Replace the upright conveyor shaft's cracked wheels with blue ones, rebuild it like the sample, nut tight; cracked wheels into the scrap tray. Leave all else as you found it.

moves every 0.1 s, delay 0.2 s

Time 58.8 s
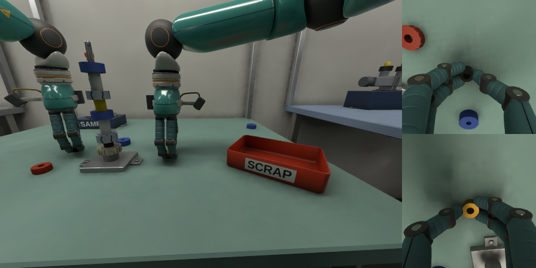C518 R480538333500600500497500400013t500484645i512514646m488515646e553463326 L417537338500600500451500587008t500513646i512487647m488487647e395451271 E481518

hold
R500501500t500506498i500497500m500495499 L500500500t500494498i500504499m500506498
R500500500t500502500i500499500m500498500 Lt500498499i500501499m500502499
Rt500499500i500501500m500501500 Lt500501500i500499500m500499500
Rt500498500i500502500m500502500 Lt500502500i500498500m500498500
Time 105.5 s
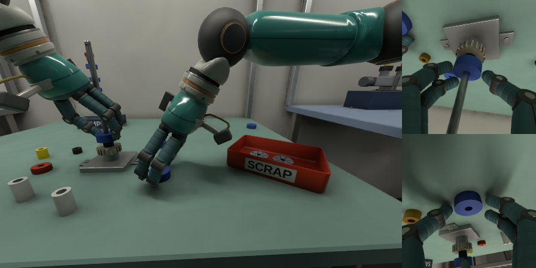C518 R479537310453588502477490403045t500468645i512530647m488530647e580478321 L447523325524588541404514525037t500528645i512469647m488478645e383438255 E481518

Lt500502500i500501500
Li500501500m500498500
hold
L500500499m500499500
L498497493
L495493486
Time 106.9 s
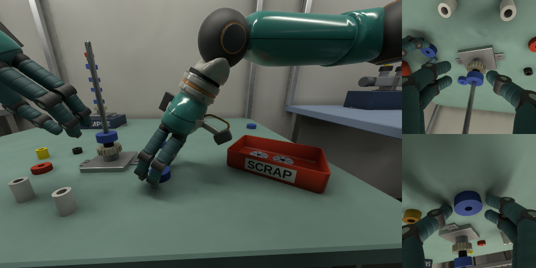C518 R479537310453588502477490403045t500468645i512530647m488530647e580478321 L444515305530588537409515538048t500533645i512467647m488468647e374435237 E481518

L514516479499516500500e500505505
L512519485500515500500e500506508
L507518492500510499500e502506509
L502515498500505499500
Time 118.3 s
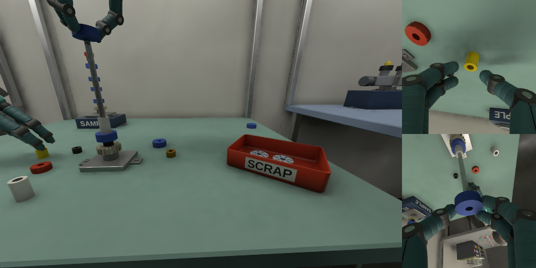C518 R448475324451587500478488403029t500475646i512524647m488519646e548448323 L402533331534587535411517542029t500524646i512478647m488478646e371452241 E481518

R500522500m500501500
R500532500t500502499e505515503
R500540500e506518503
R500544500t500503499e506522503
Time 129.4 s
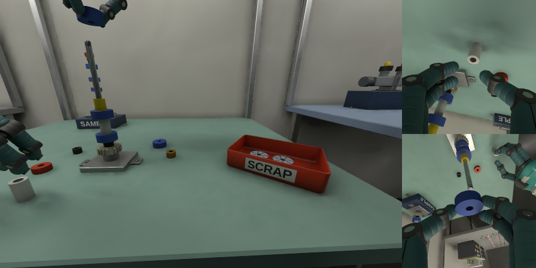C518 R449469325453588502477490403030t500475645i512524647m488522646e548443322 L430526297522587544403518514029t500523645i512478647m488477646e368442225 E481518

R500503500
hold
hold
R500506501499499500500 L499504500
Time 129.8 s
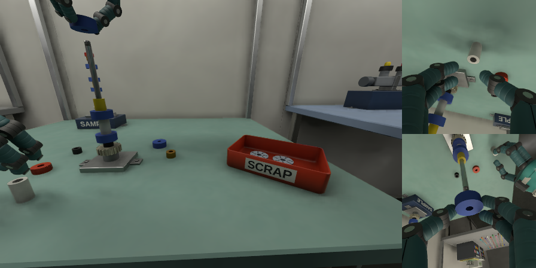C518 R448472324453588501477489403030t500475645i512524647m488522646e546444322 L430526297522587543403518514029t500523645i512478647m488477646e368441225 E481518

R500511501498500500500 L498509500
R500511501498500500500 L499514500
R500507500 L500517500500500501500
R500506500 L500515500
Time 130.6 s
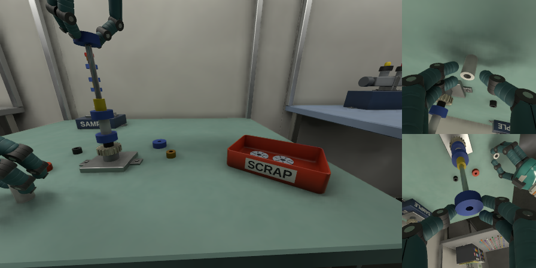C518 R448478324453588499478487403030t500475645i512524647m488522646e547447323 L430534297521588543402517514029t500523645i512478647m488477646e368445228 E481518

R500538500e506516503
R500538500
R500531500
R500524500
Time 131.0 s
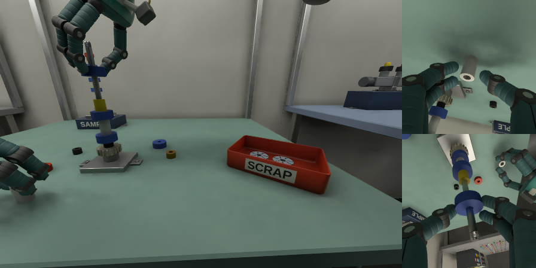C518 R448493324453588499478487403030t500475645i512524647m488522646e549454324 L430534297521587544402517514029t500523645i512478647m488477646e368446228 E481518

R500514500
hold
R500501500
R500501500
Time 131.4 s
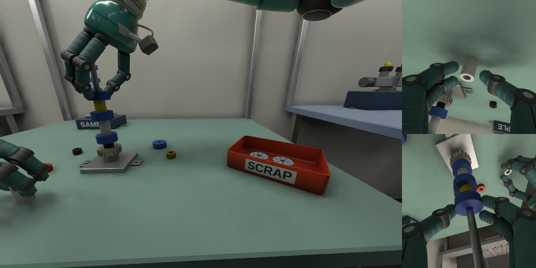C518 R448502324453588499478487403030t500476645i512524647m488522646e550460325 L430535297521587543402517514029t500523645i512478647m488477646e368445228 E481518

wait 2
Lt500497500i500504500m500504500
R500500500t500501500i500498500 L501501500t500496500i500505500
Rt500499500i500501500m500501500 Li500505500m500504500
R501500500t500498500i500502500m500503500 Lt500496500i500505500m500504500
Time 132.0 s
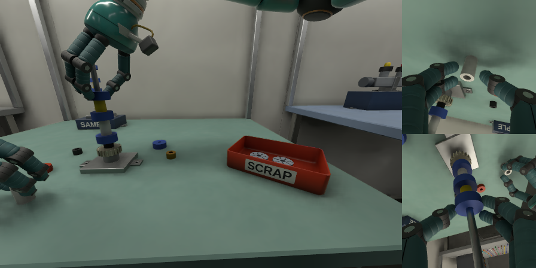C518 R448502324453588499478487403030t500476645i512524647m488522646e550460325 L430535297521587543402517514028t500523645i512478647m488478646e368445228 E481518

R508496499t500496500i500504500m500504500 Lt500496500i500505500m500504500
R517492497t500495500i500505500m500505500 Lm500504500
R526487496t500494500i500507499m500508500 Lt500499500i500501500m500501500
R531484496t500495500 Lt500497499i500503499m500503499
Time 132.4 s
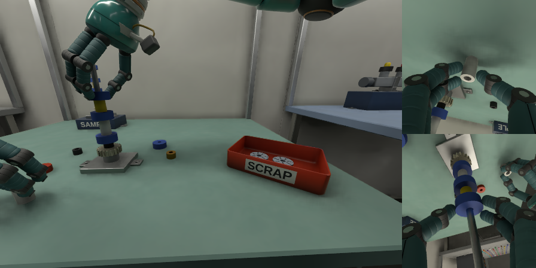C518 R449501324453588499478487403034t500473645i512526647m488524646e551459325 L430535297521587543402517514017t500518645i512484647m488483646e368446229 E481518

R528488499500500500500 Lt500494498i500506498m500504499
R523496505i500501500 L500499500t500493497i500507497m500505498
R517511517e519503498 L500491500t500493498m500505499
R512523530 L501479500i500508497
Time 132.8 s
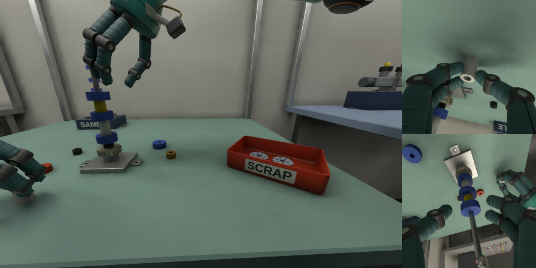C518 R461495323452588500478488403047t500467645i512532646m488531646e563457324 L430535297521587544402517514013t500516645i512486647m488486646e368446229 E481518

R508532536501500500500 L502466502
R506537538 L504455505t500494498i500509497e503479487
R503541536501500499500 L506450509e506479493
R502543532 L508449513e507481498
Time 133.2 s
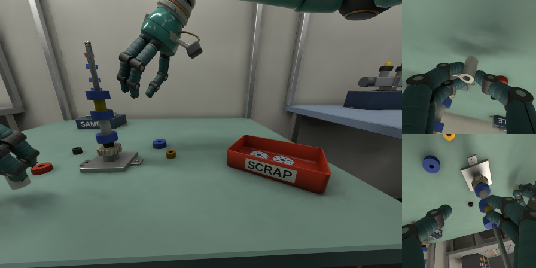C518 R467504334453588500478488403048t500467645i512532647m488532646e568461324 L430526297521587544402517514009t500514644i512486646m488490645e368442225 E481518

R500541524 L510450516500501499500e508482503
R501537515 L512452518e510482508
R500528508 L513452520e512481512
R500520503 L513453521e514481515
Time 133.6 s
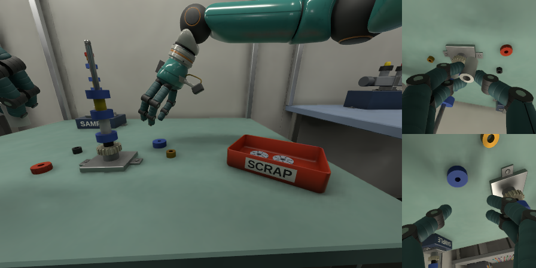C518 R468521347453588500478488403048t500467645i512532647m488532646e567470324 L434504302522587543402517514009t500514645i512486646m488490645e371433224 E481518

R500509500 L514454523
R500503500501500500500 L514456524
L515460524e515490522
L514465524e515492523
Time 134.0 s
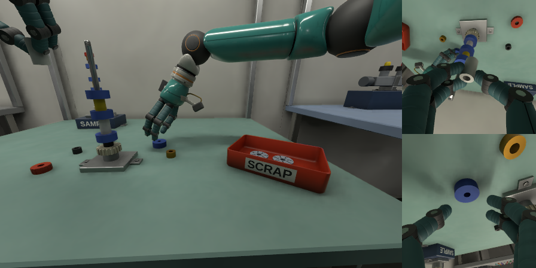C518 R468530349453588500478489403048t500467645i512532647m488532646e566475324 L440483312522588543403517514009t500514645i512486646m488490645e377425230 E481518

L513476522
L511489518
L506504511
L502512505
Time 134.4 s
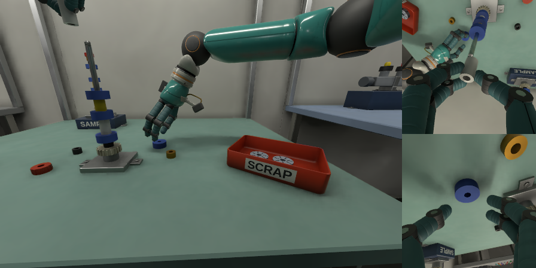C518 R468531349453588501478489403048t500467645i512532647m488532646e566475324 L446469322522588543403517514009t500514645i512486646m488490645e383421239 E481518

L500510502
Lm500502499
hold
hold
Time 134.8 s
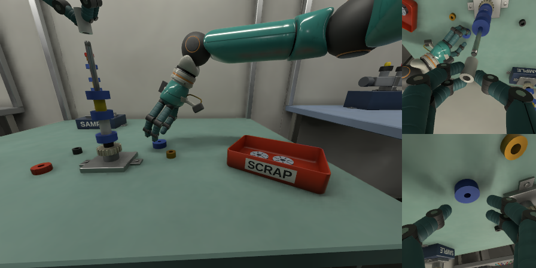C518 R468531349453588501478489403048t500467645i512532647m488532646e566475324 L448471325522587543403518514009t500514645i512486646m488490645e385421242 E481518

R500504499 L499503500497500499500
R500508499 L499506501494500497500
R500512499 L499507501
R500513500 L500506500
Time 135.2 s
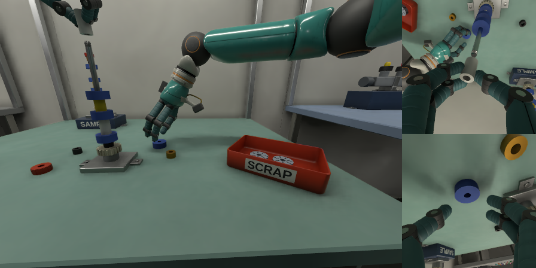C518 R468531349453588501478489403048t500467645i512532647m488532646e566475324 L448472325522588542403518514009t500514645i512486646m488491645e385422243 E481518

R500511500 L500506500
R500507500 L500508500499500500500
R500504501 L500513500
L500518500
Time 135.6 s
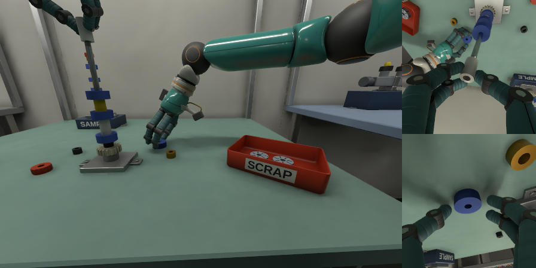C518 R468536349453588501478489403048t500467645i512532647m488532646e566478324 L447475325524589539403521513009t500514645i512486646m488491645e385423244 E481518

L500527500
L500533500
L500531500
Rt500498501 L500525500e500505504
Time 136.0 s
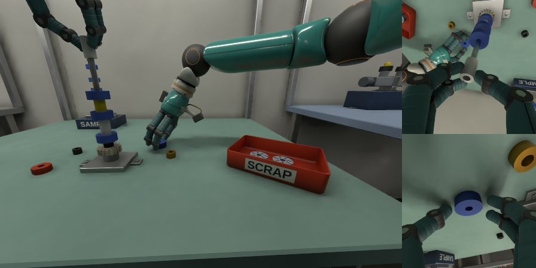C518 R468537349453588501478490403047t500468645i512532647m488532646e566478324 L447483325524589538403521513009t500514645i512486646m488491645e384426246 E481518

L500519500
L500511500
L500506500
R501502500 Lt500495499i500508498m500500499
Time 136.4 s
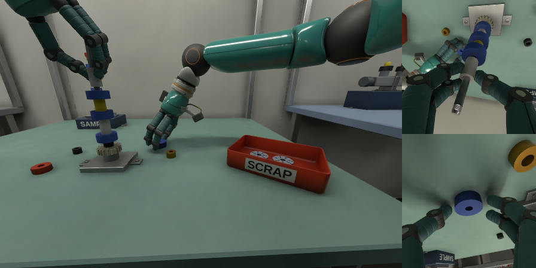C518 R468537349453588501478490403047t500468645i512532647m488532646e566478324 L448494325524589538403521513009t500514645i512486646m488491645e383428247 E481518

hold
Rt500498500 Lt500494498i500509497m500501500
Rt500503500i500496500m500496500 Lt500495498i500507498
Rt500505500i500495500 L500500501t500499499i500502499m500501500
R500501500i500495500m500496500 Lt500501500i500499500m500499500
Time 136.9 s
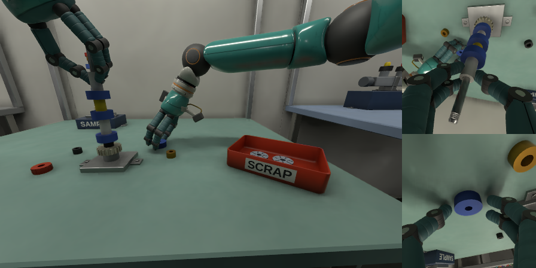C518 R468537349453588501478490403048t500467645i512532647m488532646e566478324 L448495325525589538403521513009t500514645i512486647m488490644e383429248 E481518

Rt500505500i500495500m500496500 Lt500502500i500498500m500498500
Rt500505500i500495500m500496500 L499500499t500503500i500497500m500496500
Rt500505500i500495500m500496500 L498497493t500505500i500496500m500495500
Rt500502500i500499500m500499500 L497492485t500507500i500493500m500491501
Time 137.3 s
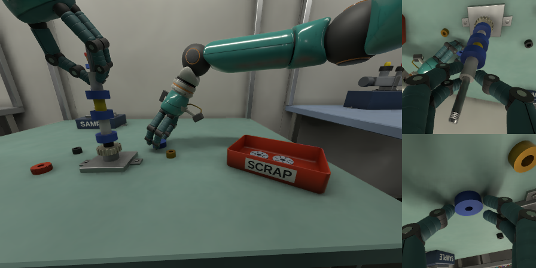C518 R468537349453588501478490403037t500472646i512527647m488527646e566478324 L448495325524589538403521513012t500516645i512484647m488489645e383429248 E481518

Rt500505499i500497499m500498500 L495487476m500491501
Rt500508497i500494498m500496499 L492485469i500496500m500493501
L491487471499503501500m500496501
R500499500t500503499i500496499m500499500 L490491477498506502500t500501501
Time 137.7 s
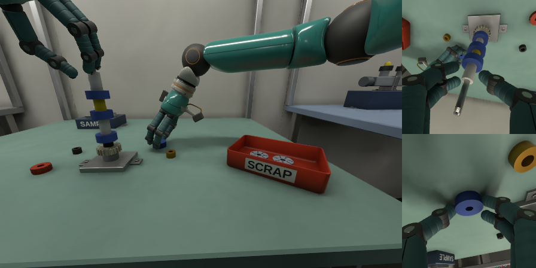C518 R468537349453588501478490403032t500475645i512525647m488524646e566478324 L446491317524589538403521513027t500523645i512478647m488480646e380428242 E481518

R500492501t500501500i500496499m500501500 L486501491497509503500
R500482500t500500501 L481510504496512504500m500501500
R500469500t500502500i500495499 L479517513495514505500
R499458499e500477502 L480520518495514506500
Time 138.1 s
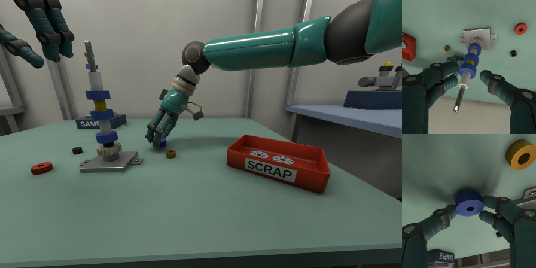C518 R468535349453588501478489403031t500476645i512525646m488522646e566478324 L440489310525591533404518522030t500524646i512477647m488477647e376429234 E481518

R497452496e499474502 L482521520496515507500e507506522
R496451494e497475501 L483522521496515507500e509506523
R493451492e495476500 L483523521496515507500
R492453490e492476500 L484523521497515507500
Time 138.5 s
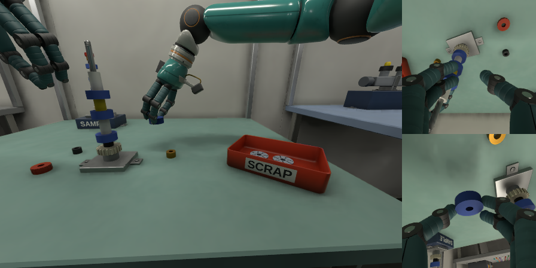C518 R467516348453588501478490403031t500475646i512524646m488523646e566469325 L432498317523595520410512542030t500524646i512477647m488478647e377432241 E481518

R490453488 L485523521497515507500
R488454485 L486524521497515507500
R486455484 L487524521498515507500
R486457482 L488525519498515507500
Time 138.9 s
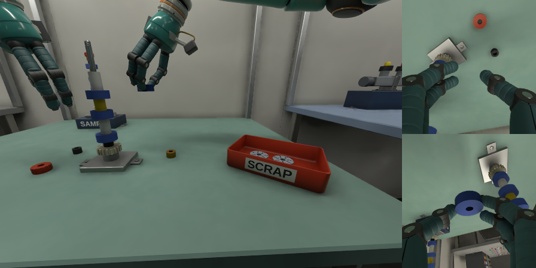C518 R464495343453588501478490403031t500475646i512524646m488523646e563459325 L425509326517598510421507561030t500524646i512477647m488478647e382437252 E481518

R484458479e482475497 L488526518498515508500
R482460478e481476495 L489527517498515508500
R481466477e479477494 L491528515498515507500
R481474477e481482494 L494528511499513506500
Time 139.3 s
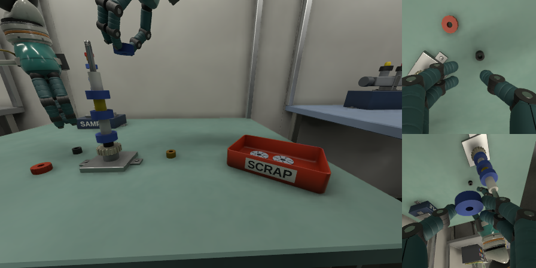C518 R457477335453588501478490403031t500475646i512524646m488523646e556449324 L419520334508600503437503577030t500524646i512477647m488478647e388444262 E481518

R484487480 L497523506500509505500
R487498484 L499515503500504503500
R492510491 L500509500
R497514496
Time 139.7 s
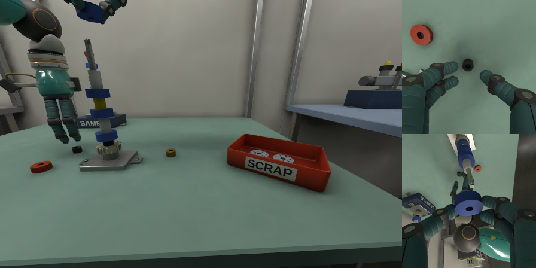C518 R449467326454589501478490403031t500475646i512524646m488523646e548440321 L417530338500600500450500587029t500524646i512477647m488478647e393450269 E481518

R500511499
hold
hold
L500500500500501500500
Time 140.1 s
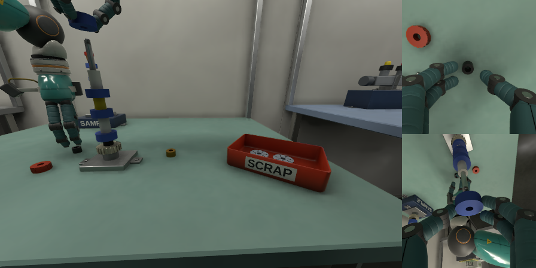C518 R448471324453588501478490403031t500475646i512524646m488523646e546442322 L417532338500600500450500587029t500524646i512477647m488478647e393451269 E481518

hold
L500500500500500500500
R500501500
R500505501500500501500 L500504500
R500510501 L500508501
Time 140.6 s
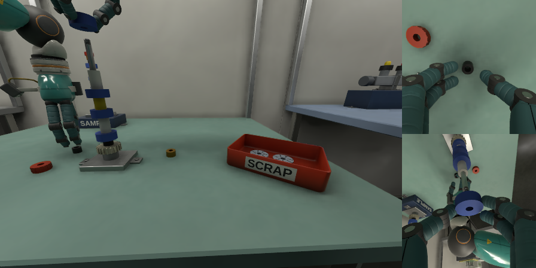C518 R448471324453588501478489403031t500475646i512524646m488523646e546443322 L417531338500600500451500587029t500524646i512477647m488478647e393451269 E481518

R500510501 L500511501
R500508501 L499512500
R500506500 L499511500
R500508500 L500508500
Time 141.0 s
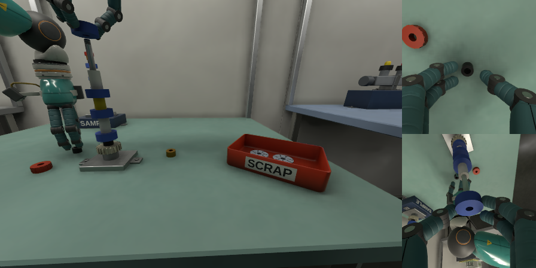C518 R448475324453588501478489403031t500475646i512524646m488523646e547445323 L417534338500600500451500587029t500524646i512477647m488478647e393452270 E481518

R500512500 L500504500
R500517500
R500521500
R500522500
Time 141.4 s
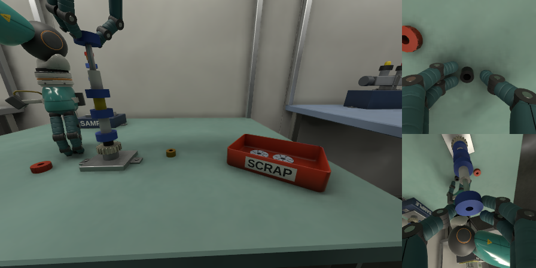C518 R448478324453588501478489403031t500475646i512524646m488523646e548447323 L417538338500600500451500587029t500524646i512477647m488478647e393454270 E481518

R500518500
R500511500
R500506500
Re501496499
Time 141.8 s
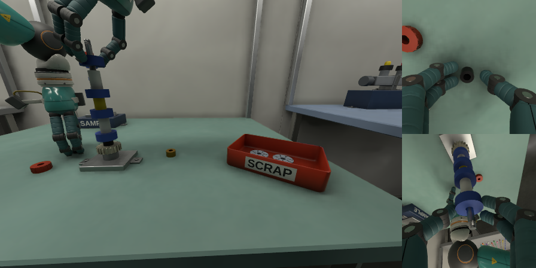C518 R448487324453588501478489403031t500475646i512524646m488523646e549451324 L417538338500600500451500587029t500524646i512477647m488478647e393454270 E481518

hold
hold
R500503500500500500500
hold
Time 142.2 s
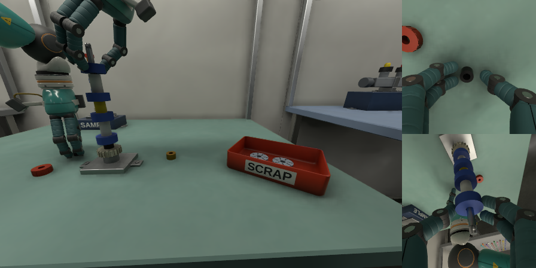C518 R448490324452588501478490403031t500475645i512524646m488523646e549452324 L417539338500600500451500587029t500524646i512477647m488478647e394455270 E481518

Rt500502499i500498500 Lt500494500i500505500m500505500
R500499500t500501500i500499500
Rt500498500i500502500m500502500 Lt500494500m500505500
Rt500497500i500503500m500503500 Lt500494500i500505500m500505500
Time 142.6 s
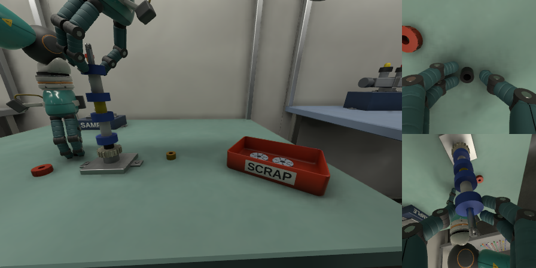C518 R448490324452588501478490403031t500475645i512525646m488523646e549453324 L417539338500600500451500587025t500522646i512479647m488480647e394455270 E481518

Rt500495500i500504500m500505500 L501501499t500494500i500505500m500505500
Rt500493500i500506500m500507500 Lt500494500i500505500m500505500
Rm500506501 Lt500494500i500505500m500505500
Lt500499500i500505500m500502500
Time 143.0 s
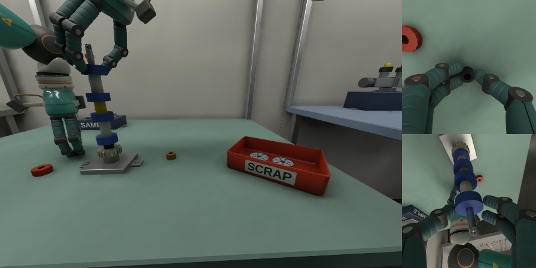C518 R448490324452588501478490403038t500472645i512528647m488526646e549453324 L417539338500600500451500587013t500515646i512485647m488485647e394455270 E481518

Rm500503501 Lt500497499i500501500
Lt500494497i500503498m500504498
Lt500490496i500504498m500506497
Lt500489495i500506497m500507497
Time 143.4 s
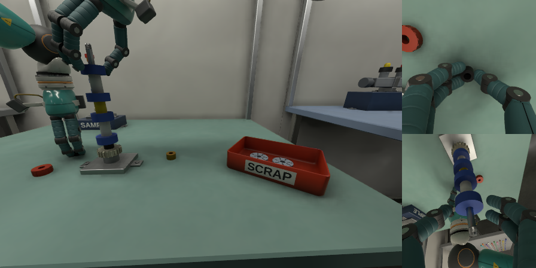C518 R448490324452588501478490403047t500467645i512532647m488531647e549453324 L417539338500600500451499587010t500514646i512487647m488487647e394455270 E481518

Lt500490496
hold
R503499500 L500501500t500492497
R510495499
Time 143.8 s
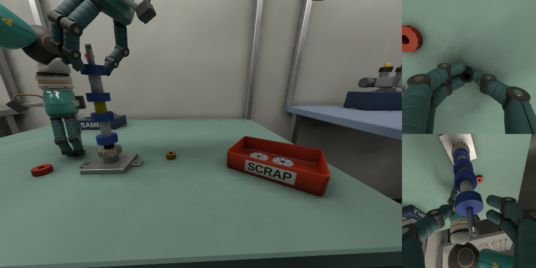C518 R448490324452588501478490403048t500467645i512532647m488532647e549453324 L417540338500600500451500587008t500512645i512487646m488487646e394455270 E481518

R520490497
R529486495
R531487495500500499500
R527491497500499497500
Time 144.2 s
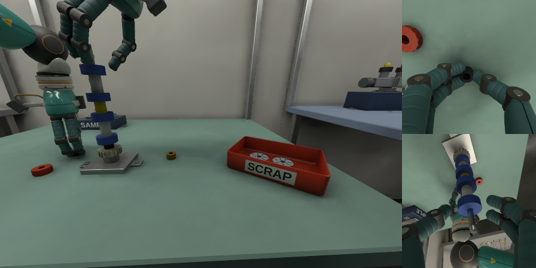C518 R454487323452588501478490403048t500467645i512532647m488532647e554452324 L417540338500600500451500587008t500512645i512487646m488487646e394455270 E481518

R524503502500498495500
R524519508501496491500
R524533512501495488500 L500496500
R521540513501494487500 L500488500
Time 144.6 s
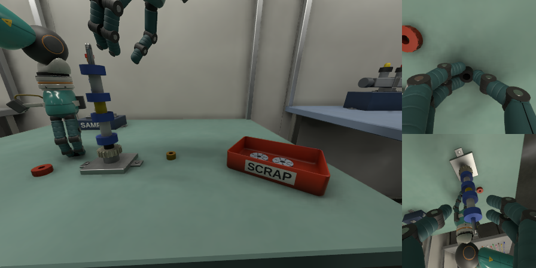C518 R466486323457590501479491403048t500467645i512532647m488532647e563450323 L417540338500600500451500587008t500512645i512487646m488487646e394455270 E481518

R518544514501494487500e499510502 L501475500500498500500
R515546513501495487500 L502463499500495500500
R512547511501495487500 L503455498500492500500
R509548509501494487500 L505451498500490499500
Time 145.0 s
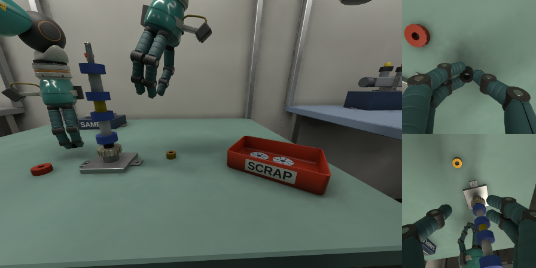C518 R476503329475597499487496401048t500467645i512532647m488532647e565454324 L418532337500600500449500586008t500512645i512487646m488487646e393452269 E481518

R506545507501495487500 L508452496499489499500e504475494
R503540504501496489500 L511452495499489500500e506473493
R502531502501497492500 L514453493500490500500e506474493
R501523501501498496500 L517453493500490500500
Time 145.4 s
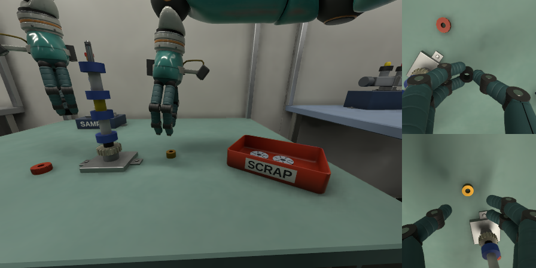C518 R480523332494600499494499400048t500467645i512532647m488532647e559461325 L420510336500600500437500577008t500512645i512487646m488487646e394441266 E481518

R500514500 L519456491499489500500
L521456491499489500500
R500501500 L524458490499489500500
L527460489500489500500
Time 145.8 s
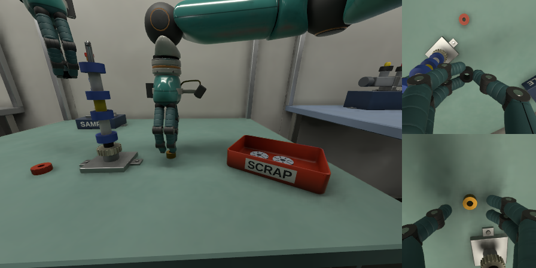C518 R480532332500600500497500400048t500467645i512532647m488532647e555466325 L428490333500600500425500566008t500512645i512487646m488487646e397431264 E481518

R500500500500500499500 L528465488500490500500
L529470487499491499500
L526481488499492499500
L523494490500493500500
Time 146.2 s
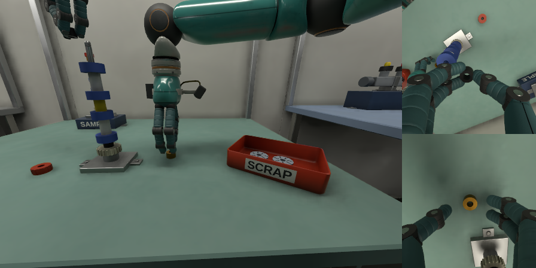C518 R480532333500600500497500400048t500467645i512532647m488532647e554466326 L439474328499600500415499553008t500512645i512487646m488487646e402422262 E481518

L516505494500495500500
L508513497500497500500e501500500
L502514499e499501500
L500507500500499499500
